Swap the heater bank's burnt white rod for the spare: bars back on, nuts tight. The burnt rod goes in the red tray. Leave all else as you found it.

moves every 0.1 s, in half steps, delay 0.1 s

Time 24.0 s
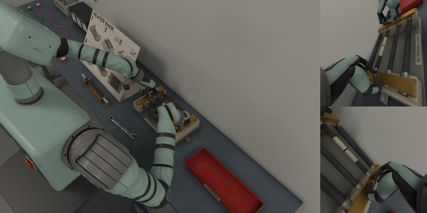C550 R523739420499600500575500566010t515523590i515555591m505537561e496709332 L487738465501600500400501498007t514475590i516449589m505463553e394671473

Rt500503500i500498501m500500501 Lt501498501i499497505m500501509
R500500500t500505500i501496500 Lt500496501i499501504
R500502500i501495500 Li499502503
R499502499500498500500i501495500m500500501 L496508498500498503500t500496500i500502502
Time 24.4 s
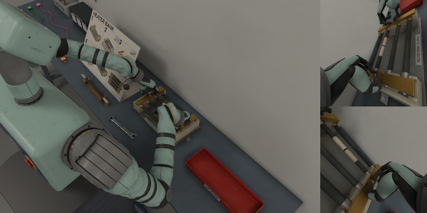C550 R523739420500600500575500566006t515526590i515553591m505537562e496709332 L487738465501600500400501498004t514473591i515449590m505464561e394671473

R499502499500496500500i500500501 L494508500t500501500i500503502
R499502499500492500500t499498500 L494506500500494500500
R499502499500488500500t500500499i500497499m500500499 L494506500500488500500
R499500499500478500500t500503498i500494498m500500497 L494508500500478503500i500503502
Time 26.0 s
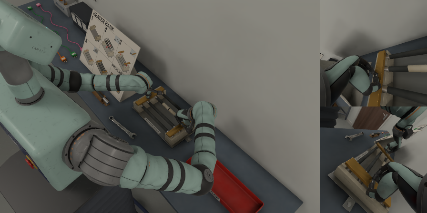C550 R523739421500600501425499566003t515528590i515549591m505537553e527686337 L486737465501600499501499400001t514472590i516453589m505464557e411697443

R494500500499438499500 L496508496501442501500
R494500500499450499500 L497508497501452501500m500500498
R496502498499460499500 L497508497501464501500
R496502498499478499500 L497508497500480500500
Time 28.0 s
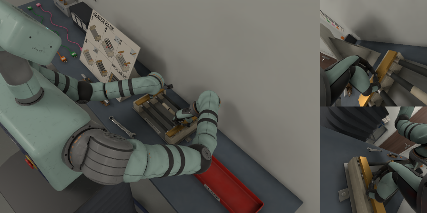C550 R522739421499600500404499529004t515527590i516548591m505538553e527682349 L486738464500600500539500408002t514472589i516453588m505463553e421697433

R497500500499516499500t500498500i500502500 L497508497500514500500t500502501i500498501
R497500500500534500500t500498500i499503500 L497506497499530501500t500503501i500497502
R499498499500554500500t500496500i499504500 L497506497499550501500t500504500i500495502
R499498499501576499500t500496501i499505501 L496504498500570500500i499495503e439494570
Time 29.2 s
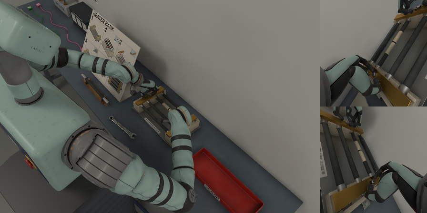C550 R523738420498600500554501584011t514523591i514555591m505538554e510702327 L487738465499600500403500474010t514476590i515445591m505463553e393677470

R497500497500558497500i500501500 L499498499499550499500m500501503
R497500497500532497500 L497498497499528499500i500501499e509472513
L499496499
L500496497499502501500
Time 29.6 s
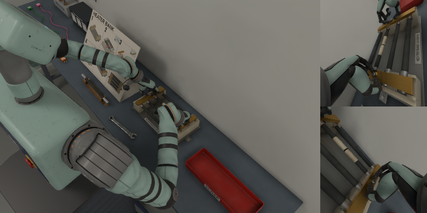C550 R523739420500600500575500566011t514524590i515556591m505538554e501707331 L486738465500600500400500497009t514476590i515446591m505464556e394671473

Ri500500501
Ri500499501
Rt501502500i500498501m500499509 Lt501498500i500501501m500500506
Rt500505500i500496501 L499500499t501495500i500504501
Ri500496500
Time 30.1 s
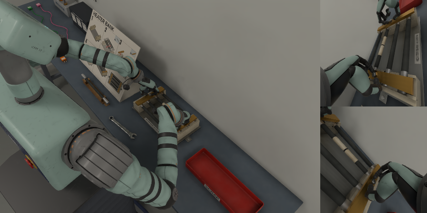C550 R523739420500600500575500566010t514524590i515555591m505537555e501707331 L487738465500600500400500498008t514476590i515446591m505464557e394670473

R500500497500498500500t500503500i501495500 L499500499500498500500i500499500
Ri500495500
R500500497500494500500t500497500i500500501 L497502497500494500500t500503500i500501500
R499500499500486500500t500500499i500498499m500500499 L499500499500488500500t500500499i500505499m500500499
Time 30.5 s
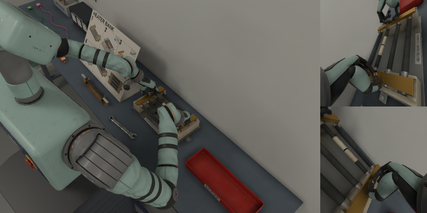C550 R523739420500600500574500567003t515528591i515551591m505537562e502706330 L487739465500600500400500496004t515472590i515447591m505464562e394671473

R499500499500476500500t500505497i501495497m500500497 L499500499500478500500t501496498i501508498m500500497
R500500497500466500500t501507496i502492496 L497500500501468499500t501493497i502509497
R499498499500454500500i501493497m500500497 L494498500503458500500m500500497
R499498499499442501500t501507497i501492497m500500497 L494498500501448501500t500493497i501508497m500500497
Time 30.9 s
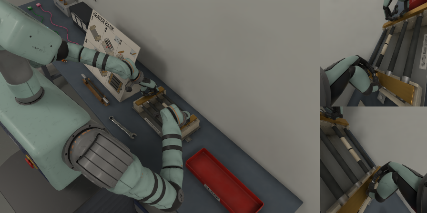C550 R523739420500600500562500579003t515528589i515550590m505537560e507704327 L487739465500600499402500481003t515472589i515450591m505464560e393674471

R499496499499432501500 L496498498500438500500i501509496
R499496499500424500500m500500497 L494500497501430499500m500500497
R497496500500416500500 L494500497501422499500t501493497
R496496501499410501500e553448522 L494500497500416500500m500500498e540550446
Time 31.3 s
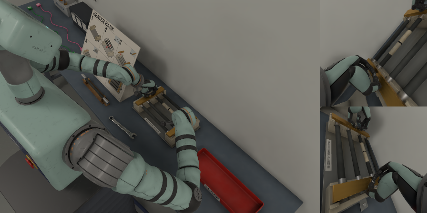C550 R523739420501600500508500600002t515528590i515550591m505537556e523691324 L487739465500600500425500433002t515472590i516450591m505463556e396686462

R496496501499408501500m500500498 L494500497501414501500
R496498501501408501500 L493502495501416501500m500499498
R494498500501412501500 L495502494501420501500
R494498500500420500500m500501498 L496502496503426500500e559522429
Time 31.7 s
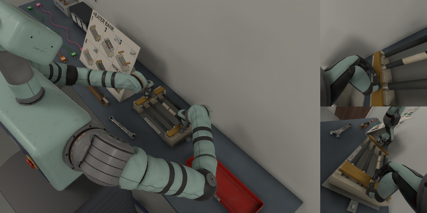C550 R523739421500600500449500586002t515528590i515549591m505537555e529685331 L486739465500600499473499404002t515472590i516450591m505463554e404694451

R494498500500430500500 L496502496503434500500
R494498500500438500500 L496500496501442501500
R494500500499448499500 L497500497500454500500
R496500498499460499500 L499500499500464500500
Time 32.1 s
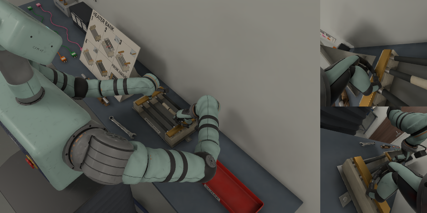C550 R523739421500600501409499542003t515528590i515549590m505538553e529681346 L486739464500600500527500404003t515472590i516451591m505462553e418697435

R496498498499478499500 L497500497500480500500
hold
hold
Rt501506498i501495498 Lt500494497i500506497
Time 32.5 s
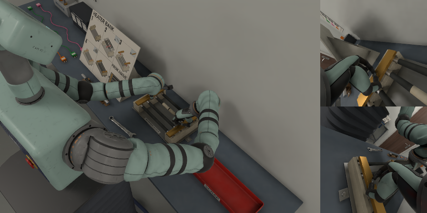C550 R522739421500600500404500528003t515527590i515549590m505538553e528680348 L486739464500600500539500408003t515472590i516451591m505462553e420697432

R496500498500502500500t500502499i500498499 L496502498t500498499i500502499
R496500498500508500500t500499500i500501500 L496502498500506500500t500501500i500499500
R497498500499516499500t500499500 L496502498500514500500t500502500
R497498500499534499500t500498500i499502500 L496502498500530500500t500502500i501498500e473500533
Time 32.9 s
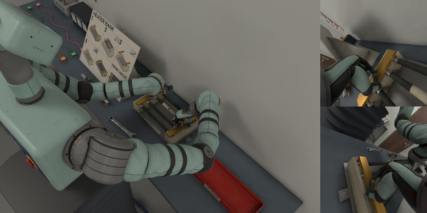C550 R522739421499600500405499532004t514526590i515549590m505538553e528680347 L486739464500600500536500407004t515473590i516450590m505462553e419697433

R497498500500554500500t500497500i499503500 L496502498500548500500t499503501i500497501
R497496500500576500500t500497500i499504500 L494500500500570500500t499504501i500497501
R500494500500596500500t500497500e499522425 L496500501497588500500t499504501i499497501e431476591
R503494500501608499500 L497500503497598500500t500504501
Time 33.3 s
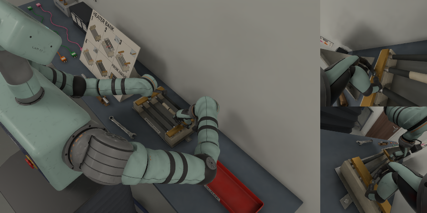C550 R522739421500600499431501572009t514523590i515552590m505538553e529684334 L486739464500600501493501400008t515475589i516447590m505462553e407695448

R503496500501612499500t500500501i499502501m500499504e481530441 L498498504499604501500t500503501
R501496499501614499500m500498506 L498498504499606501500i500499501
R500496497501614499500m500499507 L500498503497604500500
R500496497503610497500t500501500e422572501 L500498503496600498500
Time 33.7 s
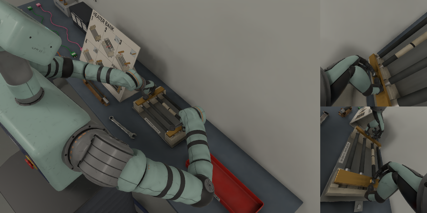C550 R523739420499600498508502600010t514523590i515554591m505536557e522693325 L486739465499600501425500434011t515478590i515446590m505462553e395683465

R499498499503600497500i500501501 L500498503496590498500
R497498497503580497500 L499498501499572499500
R497500497502558496500 L500498500499552499500t499500501
R499500499500532497500 L499498499499528499500
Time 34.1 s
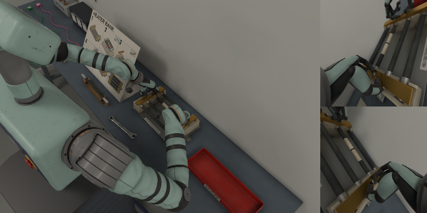C550 R523738420499600500565501576010t514523590i515555591m505536560e509703328 L487739465500600501401500485012t515478590i516446591m505462553e394673472

R500498497499512499500 Lt499499500
Ri499502501 Li501500500
hold
R500500500t500503500i500498501m500500502 Lt500498500i499502501m500501509
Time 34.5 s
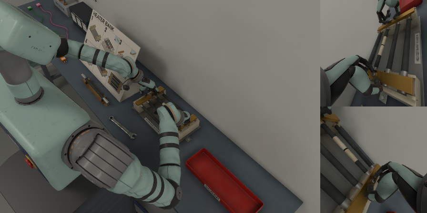C550 R523739420500600500575500566009t514523590i515555591m505536560e504705330 L487739465500600500400500498011t514477590i516446591m505462553e394671473

Rt500505500i500496500 L500500497t500495500i499504501
Ri500496501
R499500499500498500500i500496500 Li500504500
Ri500496501 L497500500500498500500t500498500i499499500
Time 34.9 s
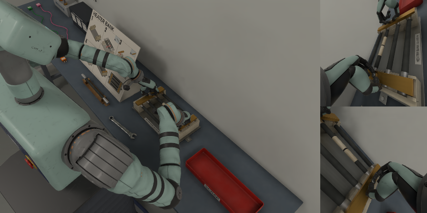C550 R523739420500600500575500566004t514527590i515551591m505536562e504705330 L487739465500600500400500498004t514473590i515449591m506464562e394671473

R499500499500494500500t500499499i500499499 L497500500500494500500t500498500
R499500499500486500500t501503498i501496498m500500498 L497500500500488500500t500501500i500501500
R499500499500476500500t501506496i501493496m500500497 L497500500501478501500t501498498i501506498m500500498
R500498500500466500500t501507497 L499500501501468501500t501495497i502509497m500500497e500516492
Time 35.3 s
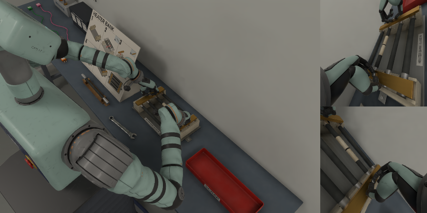C550 R523739420500600500567500574002t515528589i515550590m505536560e508704328 L487739465500600500401500488004t514472590i515449591m506463562e394673472

R500496500500454500500t501507497i502492497m500500497 L497498500500458500500t501494497i502509496
R499496499500444500500m500500497 L494498500500448500500t500493497i501509497m500500497
R499496501501432501500 L494498500500438500500i501509496m500500497
R499496501501424501500t500508497i500492497m500500497 L494498497501430499500
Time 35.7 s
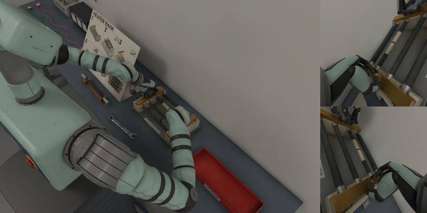C550 R523739420500600500530500595002t515528589i517549590m505536557e519696324 L487738465500600499413499451002t515472590i515450591m506463558e394680468

R497496500500416500500i500492497 L494500497503422500500m500500497
R496496501499410501500 L494500497501416501500t501493497
R496496501500408503500m500501498e535456538 L493500495500414500500m500500498
R496496501501408501500 L495502494501416499500m500500498
